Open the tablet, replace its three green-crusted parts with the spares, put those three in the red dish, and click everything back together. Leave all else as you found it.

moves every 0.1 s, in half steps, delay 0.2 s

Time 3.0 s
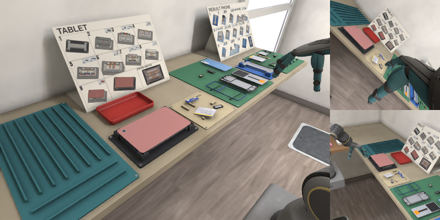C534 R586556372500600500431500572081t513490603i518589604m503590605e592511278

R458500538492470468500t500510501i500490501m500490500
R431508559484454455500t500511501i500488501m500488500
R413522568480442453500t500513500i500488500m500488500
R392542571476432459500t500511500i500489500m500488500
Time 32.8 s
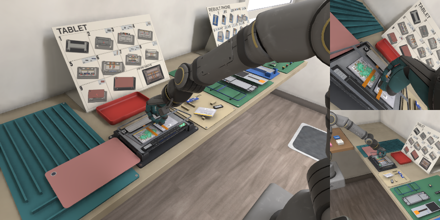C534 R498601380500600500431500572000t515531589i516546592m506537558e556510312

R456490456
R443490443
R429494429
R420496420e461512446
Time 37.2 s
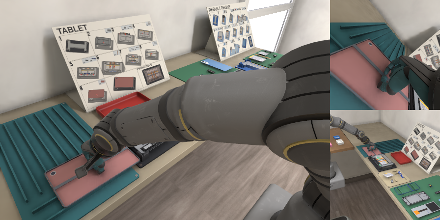C534 R460610343500600500430500572000t515530587i516548588m506537558e535522287

R502482504
R502474502i499507502m500500502
R500476502m499501506
R500484500t500498500
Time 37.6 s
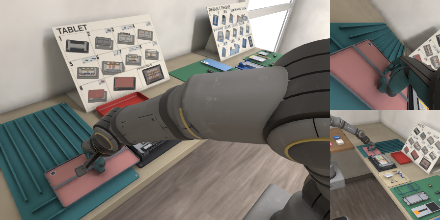C534 R460608343500600500431500572008t515525590i515553591m506537555e536521287

R500492502m500500505
hold
hold
hold
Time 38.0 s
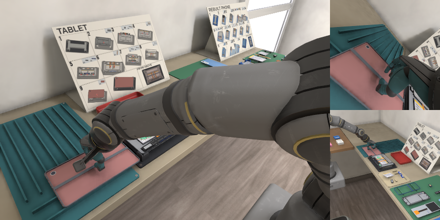C534 R460606343500600500431500572011t515523590i515556591m505537561e537521287

R509490514t499495500i499505500
R519480529
R532474550
R543476566
R554482585
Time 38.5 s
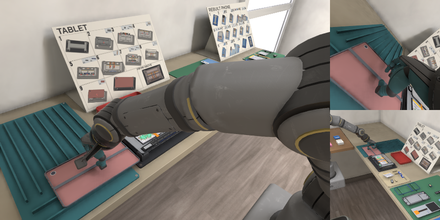C534 R461605344500600500430500572016t514519590i514560591m505537562e538520288

R563486599
R569492609
R573494612
R573498612
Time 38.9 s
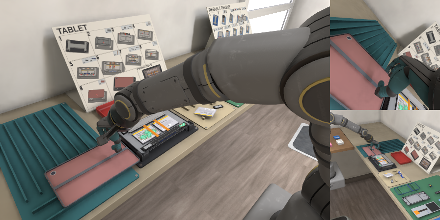C534 R471601359500600500431500572019t514518590i514561591m505537562e543515300

R569500607
R561504597
R554506583
R543510566
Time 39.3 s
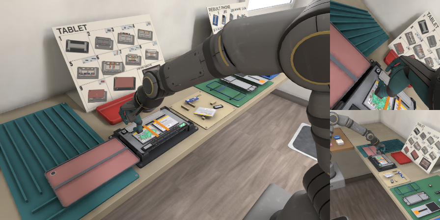C534 R482601377500600500430500572019t514518590i514561591m505537562e548514312

R532512550
R521508531
R509504514
hold
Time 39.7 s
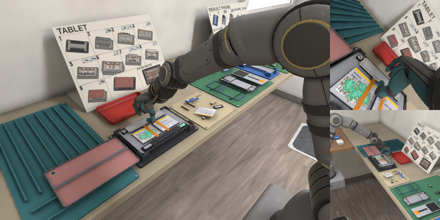C534 R489603387500600500430500572019t514518590i514561591m505537562e549515317

hold
R502508500
R502516500
R500520500
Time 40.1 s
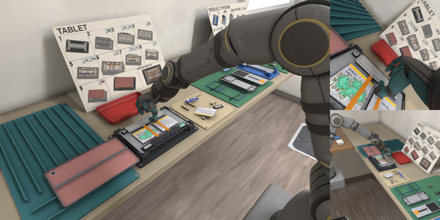C534 R490603389500600500430500572019t514518590i514561591m505537562e549515318

R500516500
R500510500
hold
hold
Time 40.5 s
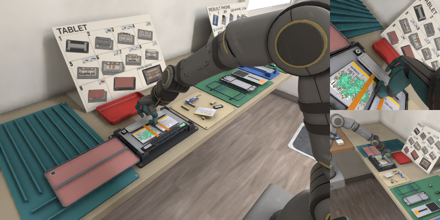C534 R490606389500600500431500572019t514518590i514561591m505537562e549515319

hold
Rt500502500i500497500
Rt501505500i501495500
hold
Ri500502500
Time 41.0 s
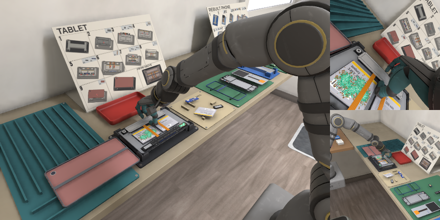C534 R490606389500600500431500572017t514519590i514560591m505537562e549516320

Rt500499500i500499500
Rt500501499i501496499m500500499
Rm500500498
Rt500502499i501495499m500500497
Rt500503499i500495499
hold
Rm500500499
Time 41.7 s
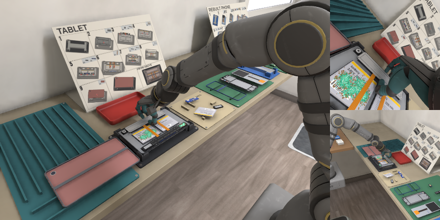C534 R490606389500600500431500572013t514521590i515557591m505537560e549516320

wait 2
R502498500
hold
R502496500
R502494500
R502490500e496498492
R502486500
R500484500
R500484502
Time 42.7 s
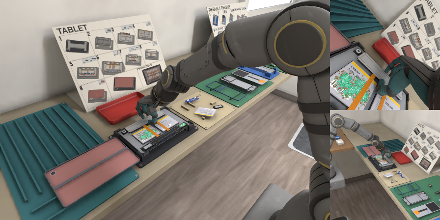C534 R490606389500600500431500572013t514522591i514557592m505537559e549515319

R500482502
R500480502
hold
hold
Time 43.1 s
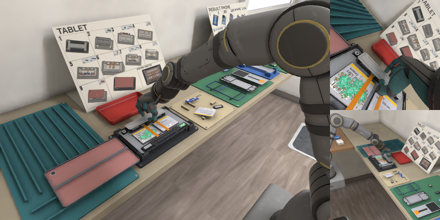C534 R490603389500600500431500572013t514522590i514557592m505537559e549515318

hold
R502498502
hold
hold
R507496520500504500500
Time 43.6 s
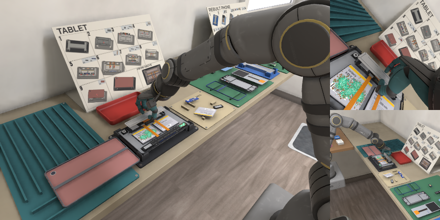C534 R490601389500600500431500572013t514522590i514557592m505537559e549514317

R512490543500506500500
R521490571500510500500m500500499
R526490593500512500500
R533494614500516500500
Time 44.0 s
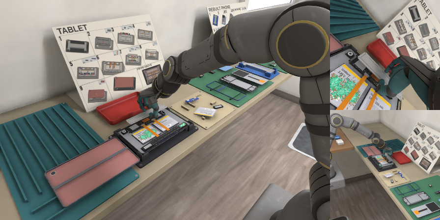C534 R492600394500600500433500574013t514522590i514557592m505537559e548516319

R536498628500516502500m500500499
R539502636500516502500
R539508638500516500500i501495498m500500499
R539516638500518500500m500500499
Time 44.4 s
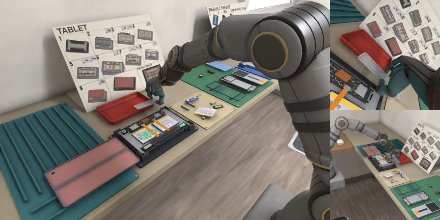C534 R496600411500600500439500579013t514522590i514557592m506537558e546520326

R538524632502518500500
R534532618502516502500
R529540600502514502500
R521546571502514500500
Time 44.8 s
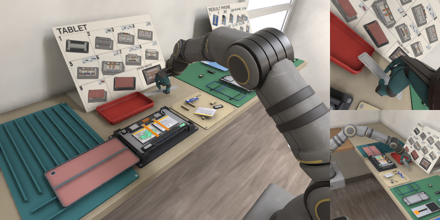C534 R503602434500600499447501585013t514522590i514557592m506537557e544532341

R512546545502512500500
R505538522
R502528508
R500518504
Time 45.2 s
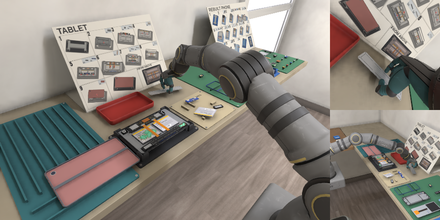C534 R506610445500600499453501588013t514522590i514557592m506537557e544546350

R500514500m500500499
hold
hold
hold
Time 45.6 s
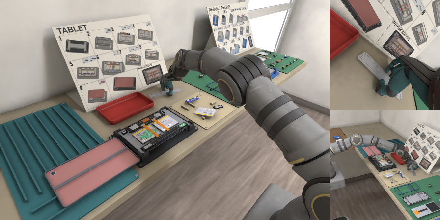C534 R506613446500600500454500589012t514522590i514556591m506537556e544548352

Rt500501500i500498500
Rt500500499i500500501
Rt500499500i500501500
Rt500498500i500502500
Rt500497500i500503500
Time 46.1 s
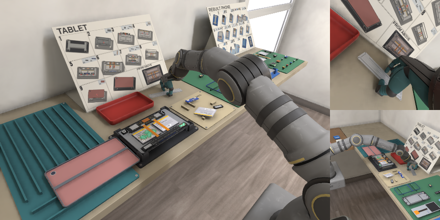C534 R506613446500600500454500589013t514521590i514556591m506537556e544548352

Rt500496500i500504500
Rt499494501i499507501m500500503
Rt499494501i498508501m500500504
Ri498507501m500500505
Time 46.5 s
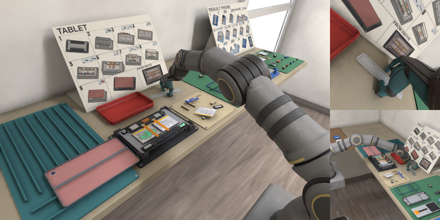C534 R506613446500600500454500589017t514518590i515559590m506537556e544548352

Rt500496500i499505501m500500504
Ri499504501
Rt500503500i500497500
Rt501506499i501495499m500500498
